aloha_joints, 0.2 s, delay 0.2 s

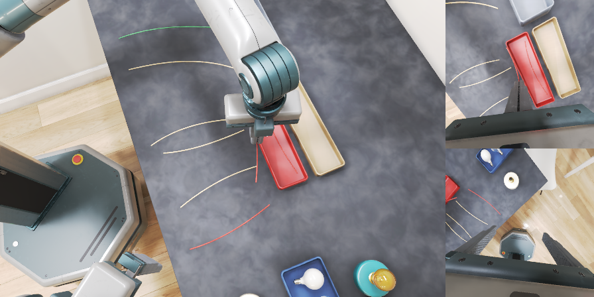R joints 114 7 -90 77 -67 98 -108, 600 50 223, 0 0 -100, 0 -100 0, 128. L joints 118 55 -121 92 105 -83 155, 618 431 65, -1 0 -100, 83 56 0, 1. Torso joints 594. Camera 703 190 743, -19 26 -95, 86 50 -4
[2.067, 0.967, -2.112, 1.608, 1.841, -1.445, 2.708, 0.01, 1.994, 0.117, -1.576, 1.339, -1.172, 1.706, -1.894, 1.00, 0.594]

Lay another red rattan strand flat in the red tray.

[2.039, 0.954, -2.148, 1.509, 1.841, -1.405, 2.874, 0.00, 1.994, 0.117, -1.576, 1.340, -1.172, 1.706, -1.893, 1.00, 0.595]
